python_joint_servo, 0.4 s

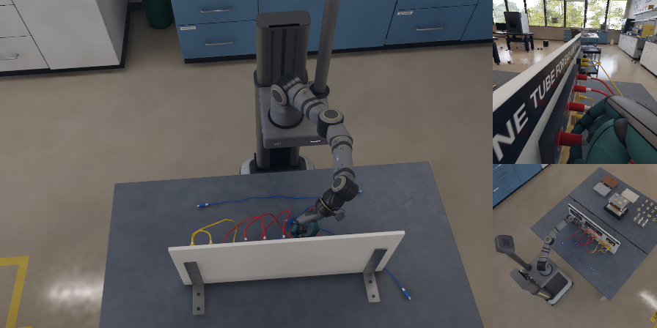R joints -37 79 -98 45 46 71 111, 692 -18 228, 65 -14 -75, -22 -97 -1, 0, tips 8 30 89, 15 48 92, 5 39 52. Torso joints 573. Base. Camera 1251 -184 1574, -54 0 -84, 6 100 -3
arm.servo_j([-0.643, 1.383, -1.712, 0.778, 0.806, 1.233, 1.941])
arm.gripper.move(0.000)
arm.move_thumb(0.008, 0.030, 0.089)
arm.move_index(0.015, 0.048, 0.092)
arm.move_middle(0.005, 0.039, 0.052)
torso.move(0.573)
base.move(0.000, 0.000, 0.000)

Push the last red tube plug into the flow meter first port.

arm.servo_j([-0.749, 1.360, -1.693, 0.988, 0.827, 1.102, 1.799])
arm.move_thumb(0.014, 0.028, 0.088)
arm.move_index(0.015, 0.049, 0.089)
arm.move_middle(0.005, 0.037, 0.059)
